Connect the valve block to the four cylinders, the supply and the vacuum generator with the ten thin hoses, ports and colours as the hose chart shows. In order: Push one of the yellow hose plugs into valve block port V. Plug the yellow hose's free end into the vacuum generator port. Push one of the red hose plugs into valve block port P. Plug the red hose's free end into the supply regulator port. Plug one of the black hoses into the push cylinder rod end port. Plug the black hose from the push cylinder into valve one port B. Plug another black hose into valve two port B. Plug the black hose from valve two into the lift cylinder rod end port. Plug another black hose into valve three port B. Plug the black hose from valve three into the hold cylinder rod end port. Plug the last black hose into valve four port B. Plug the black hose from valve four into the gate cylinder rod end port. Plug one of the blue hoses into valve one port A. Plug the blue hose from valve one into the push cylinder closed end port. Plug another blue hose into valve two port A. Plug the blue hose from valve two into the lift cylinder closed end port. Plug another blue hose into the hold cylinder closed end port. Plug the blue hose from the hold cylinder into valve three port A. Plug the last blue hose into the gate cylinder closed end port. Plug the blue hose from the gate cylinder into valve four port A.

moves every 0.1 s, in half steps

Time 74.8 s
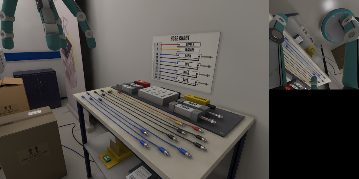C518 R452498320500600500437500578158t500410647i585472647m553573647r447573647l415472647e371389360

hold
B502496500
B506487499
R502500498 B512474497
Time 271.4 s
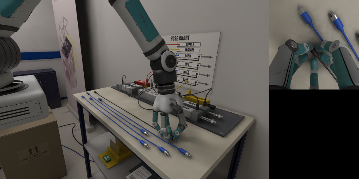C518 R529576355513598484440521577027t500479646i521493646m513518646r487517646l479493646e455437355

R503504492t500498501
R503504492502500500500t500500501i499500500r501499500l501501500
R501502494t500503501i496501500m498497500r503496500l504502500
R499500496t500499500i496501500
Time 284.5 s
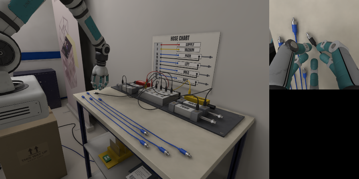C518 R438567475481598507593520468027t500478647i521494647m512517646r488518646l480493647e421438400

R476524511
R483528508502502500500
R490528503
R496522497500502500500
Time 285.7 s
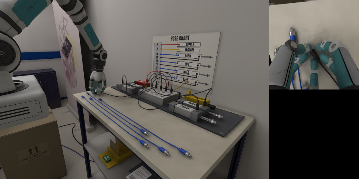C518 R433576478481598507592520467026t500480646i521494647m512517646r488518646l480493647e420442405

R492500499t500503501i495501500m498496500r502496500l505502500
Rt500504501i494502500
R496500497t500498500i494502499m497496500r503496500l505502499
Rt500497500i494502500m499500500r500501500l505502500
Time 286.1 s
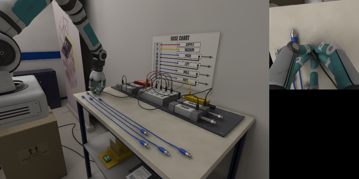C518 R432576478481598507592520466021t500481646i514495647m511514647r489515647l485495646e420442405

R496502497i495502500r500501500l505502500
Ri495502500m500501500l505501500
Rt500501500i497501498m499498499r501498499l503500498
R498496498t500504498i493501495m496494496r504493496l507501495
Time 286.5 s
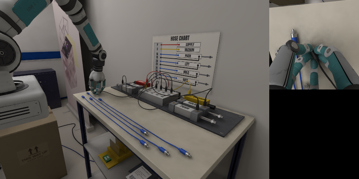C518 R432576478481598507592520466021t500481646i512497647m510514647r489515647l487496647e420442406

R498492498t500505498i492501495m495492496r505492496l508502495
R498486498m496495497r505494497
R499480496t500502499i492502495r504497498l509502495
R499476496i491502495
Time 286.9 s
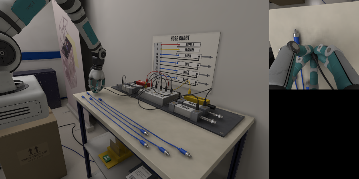C518 R432573478481598507592520467015t500484645i511496646m509511645r490512645l487496646e419441404

R500484498l509501495
R500492498i492501496l508501496
Rm496498499
hold
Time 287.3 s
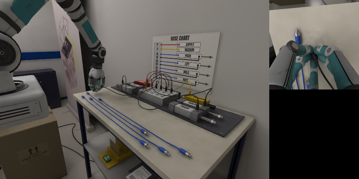C518 R432571478481598507592520467015t500483645i511496646m509511645r491512645l487496646e419440403

R500496498t500503499i488503493m494496497r505496497l513502493
R507486495t500510494i478506485m489487489r511487490l522505485
R513472492t500511494i477506484m488486489l523505485
R522454489500498498500i476506483m488487489r512487490l524506484
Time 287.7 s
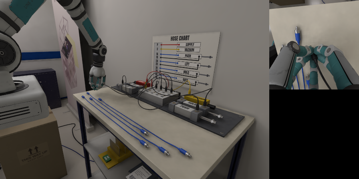C518 R434568477481598507592520467010t500486643i511496646m508510644r491510644l488496646e419438402

R532438488499496496500i475506482m488487489r512487489l525506482
R546424492497492492500t500509495i474506481m488486488l526506481
R559418500496488487500t500510494i473507480m487485487r513486488l527507480
R571424514495486481500t500511493i472507478m487484486r514485487l528507479
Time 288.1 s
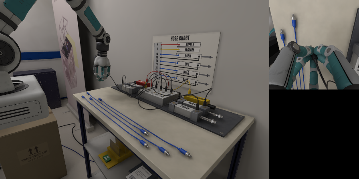C518 R445551477489599504596512473010t500487643i511496646m507509644r492510644l488496646e419434396

R577434527493484479500i471507477m486484485r514485486l529507478
R581448540493482477500t500512492i470508476m486483484r515484485l530507476
R584458548495480475500t500513492i469508475m485482484l531508475
R583462552497480475500i469508474r516483484l532508474
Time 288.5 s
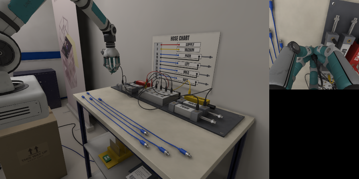C518 R464540487506600500599494487009t500487643i510496646m507509644r492510644l488496646e422438400

R583464552497480475500t500514491i468508472m484481482r516482483l532508473
R583466552497482475500i467508471r517482482l533508471
R583472552499482476500t500515491i466508471m483480481r517481482l534509471
R580490550501484480500t500515490i467508472l533508472
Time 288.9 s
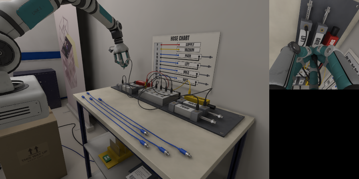C518 R481534498521598499598479499008t500487643i510496646m507509644r492509644l489496646e427447408

R573514543502488484500t500517488i469511473m483477478r517478478l531511474
R549540527502492488500
R520556513501494492500
R504554503
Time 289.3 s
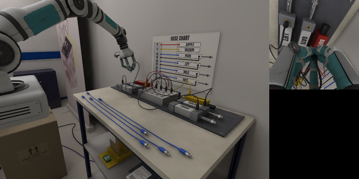C518 R493544505530596501595470506008t500488643i510497646m507509644r492509643l488497646e431458414

R500540498
R499522496502500498500
hold
hold
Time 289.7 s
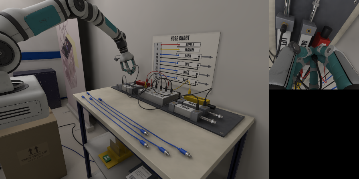C518 R493548505531595502595469506008t500488643i510497646m507509644r492509643l488497646e431459415

hold
R492516501501500494500
R483536506504500486500
R481544505505498482500
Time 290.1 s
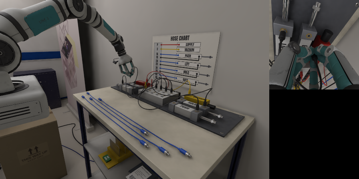C518 R491553506537593504593463506008t500488643i510497646m507509644r492509643l488497646e429459416

R488542502504498484500
R492536499501500490500
R498526498
R500512498500500498500
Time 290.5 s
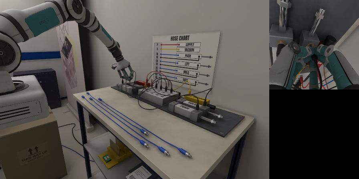C518 R490561507542590504590457506008t500488643i510497646m507509644r492509643l488497646e428461417

hold
hold
hold
R499498496
R499504496
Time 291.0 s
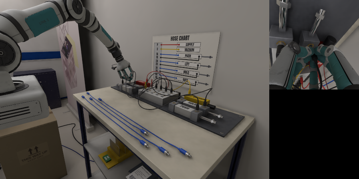C518 R490561507543590504590457506008t500488643i510497646m507509644r492509643l488497646e427461418

R500508498
R500512498
R498514498
R498518498
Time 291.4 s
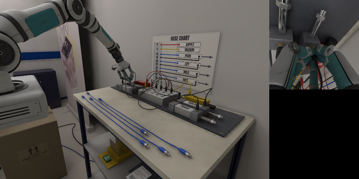C518 R490562507543590505590457506008t500488642i510497646m507509644r492509643l488497645e428462418

R500522498
R501522496
R499524496
R501526496
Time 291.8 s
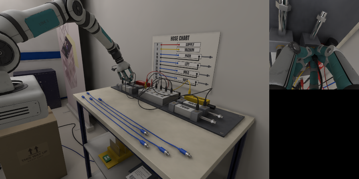C518 R489563507543590505590457506008t500488642i510497645m507509644r492510643l488498645e428463419

R501522496
hold
hold
R501514496
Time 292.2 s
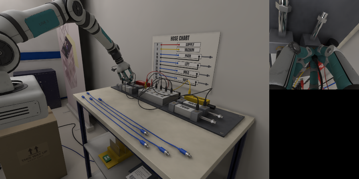C518 R489564507543590505590457506008t500489642i510498645m507509644r492510643l488498645e428463419

R501506496
R500500498
R500496498
R501494496
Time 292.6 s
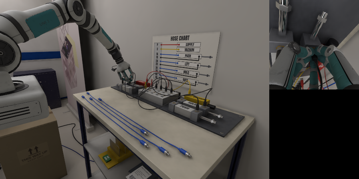C518 R489564507543590504590457506008t500488642i510497645m507509644r492510643l488498645e428463418

hold
R500494498
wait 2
R500500498502500498500
R500506498
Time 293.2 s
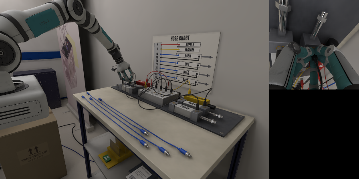C518 R489564507543590505590457506008t500488642i510497645m507509644r492510643l488497645e428462418

R500512498
R500514498
R500516498
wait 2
R501510496
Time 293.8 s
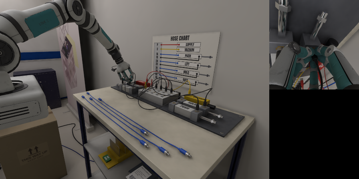C518 R489564507544590505590456505008t500489642i510498645m507509644r492510643l488498645e428463418

R501504496t500515490i469509474r517478479l531508475
R501502496t500509495i477506483m488484486r512484487l523506484
R500500498t500499501i495501495m497497497r503497497l506500495
R500498498t500491504i509497501m504507502r496507503l493496501
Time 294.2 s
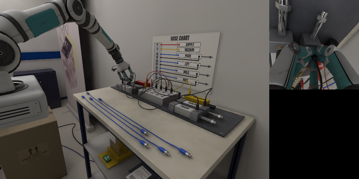C518 R489564507543590505590457505009t500487643i511497646m508509644r492510644l488497645e428463418

R501496496t500490504i511496501m506509503r495508503l491496501
Rt500491504i511496502m506509503r495509504l491496502
Ri505498501m503504502r498504502l495498501
Rt500495501l499500500
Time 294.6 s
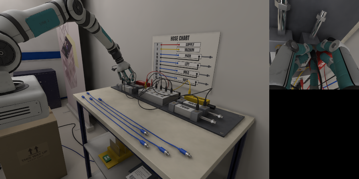C518 R490563507543590505590456505027t500480646i521493647m513518647r487518647l479493647e428462418

Rt500495502m499500500
R498496498t500495502r500499499
R498470498t500495502
R498438498t500495502
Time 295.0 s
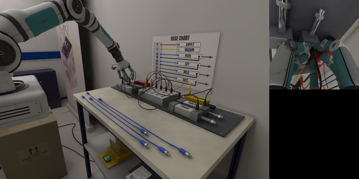C518 R490559507543590505590457506029t500475647i521493647m513518647r487517646l479493646e427461417

R499408496502504502500t500501500
R497390490501508506500t500503499
R484392467500518512500
R466410443499528518500
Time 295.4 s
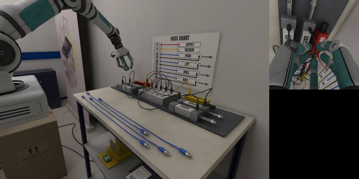C518 R487537502538593502593463496028t500478647i521493647m513518647r487517646l479493646e425451411

R449454416501534524500
R440498398502540529500
R437522392504544529500
R435528392506546529500
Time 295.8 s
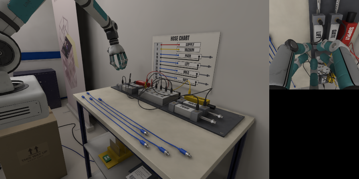C518 R473537481518598496593482467028t500478647i521493647m513518647r487517646l479493646e422437399

R433530389510546532500
R435532388514546530500
R435534388514544526500
R435536392515542524500
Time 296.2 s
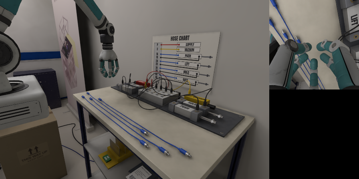C518 R458544457497600505578505437028t500478647i521493647m513518647r487517646l479493646e418426382

R443546405513536520500
R454560423512528516500
R471568449510522512500
R486568472507516509500
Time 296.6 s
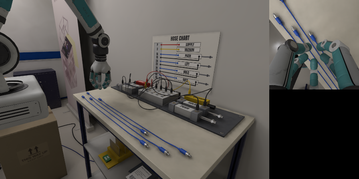C518 R449558444489598515562519424028t500478647i521493647m513518647r487517646l479493646e417422374

R494558487
R499544494
R501522496
hold
